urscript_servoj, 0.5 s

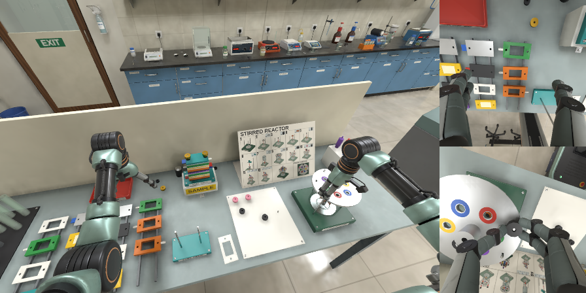R joints 4 58 95 58 -96 -105, 432 -515 191, 1 0 -100, -33 95 0, 17, tips 0 -17 145, 12 18 146, -12 16 146. L joints 39 -2 73 -2 -112 91, 603 217 203, 0 0 -100, 0 -100 0, 126, tips 0 75 145, 12 -74 147, -12 -74 147. Torso joints 813. Base. Head -12 42. Camera 136 -20 795, 72 -16 -67, -21 -98 0
servoj([0.0629, 1.0143, 1.6526, 1.0191, -1.6674, -1.8336]) # right
rq_move(221) # right
set_thumb([0.000, -0.017, 0.145]) # right
set_index([0.012, 0.018, 0.146]) # right
set_middle([-0.012, 0.016, 0.146]) # right
servoj([0.6839, -0.0422, 1.2744, -0.0327, -1.9522, 1.5848]) # left
rq_move(0) # left
set_thumb([0.000, 0.075, 0.145]) # left
set_index([0.012, -0.074, 0.147]) # left
set_middle([-0.012, -0.074, 0.147]) # left
set_torso([0.813])
set_base([0.000, 0.000, 0.0000])
set_head([-0.2164, 0.7371])

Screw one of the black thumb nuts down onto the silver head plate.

servoj([0.0598, 1.0168, 1.6585, 1.0234, -1.6748, -0.6898]) # right
rq_move(251) # right
set_thumb([0.000, -0.007, 0.141]) # right
set_index([0.012, 0.012, 0.145]) # right
set_middle([-0.012, 0.008, 0.144]) # right
servoj([0.6832, -0.0407, 1.2750, -0.0312, -1.9521, 1.5845]) # left
set_base([0.000, 0.000, 0.0002])
